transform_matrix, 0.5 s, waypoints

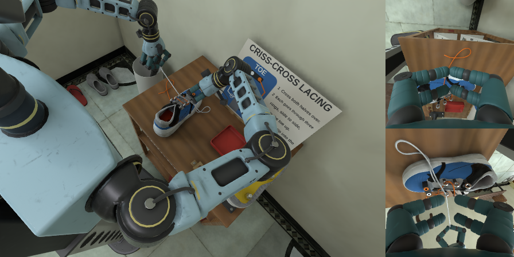R 488 -31 152, -25 50 -83, -96 -1 29, 14, tips 19 -15 109, 19 15 109, -19 15 109, -19 -15 109. L 494 171 149, -3 -13 -99, 99 -11 -2, 0, tips 19 6 108, 19 -7 108, -19 -8 109, -19 8 109. Base. Camera 87 -280 820, 38 21 -90, 63 -77 9
right matrix: -0.139 -0.958 -0.249 0.488 -0.863 -0.005 0.504 -0.031 -0.485 0.285 -0.827 0.152; gripper: 0.014; thumb: 0.019 -0.015 0.109; index: 0.019 0.015 0.109; middle: -0.019 0.015 0.109; ring: -0.019 -0.015 0.109
left matrix: 0.105 0.994 -0.030 0.494 0.986 -0.108 -0.128 0.171 -0.130 -0.016 -0.991 0.149; gripper: 0.000; thumb: 0.019 0.006 0.108; index: 0.019 -0.007 0.108; middle: -0.019 -0.008 0.109; ring: -0.019 0.008 0.109
base: 0.000 0.000 0.000

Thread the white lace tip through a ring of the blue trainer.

right matrix: -0.139 -0.956 -0.257 0.486 -0.865 -0.009 0.503 -0.064 -0.483 0.292 -0.826 0.161
left matrix: 0.130 0.992 -0.002 0.509 0.991 -0.130 -0.030 0.271 -0.030 0.002 -1.000 0.237; thumb: 0.019 0.006 0.109; middle: -0.019 -0.006 0.108; ring: -0.019 0.006 0.108
